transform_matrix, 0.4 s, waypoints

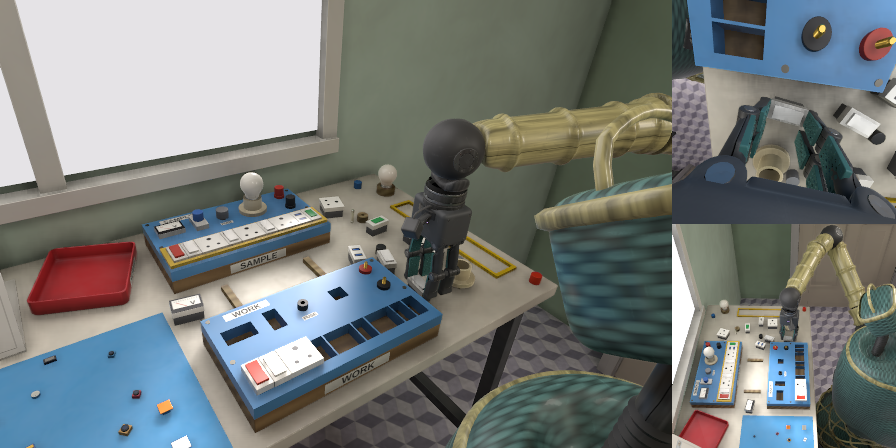R 447 -40 36, 0 0 -100, 99 12 0, 43. Camera -81 334 509, 80 -30 -52, -32 -94 5
matrix: -0.119 0.993 0.000 0.447 0.993 0.119 -0.004 -0.040 -0.004 0.000 -1.000 0.036; gripper: 0.043

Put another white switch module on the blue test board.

matrix: -0.119 0.993 0.001 0.444 0.993 0.119 -0.003 -0.036 -0.003 0.001 -1.000 0.079; gripper: 0.035
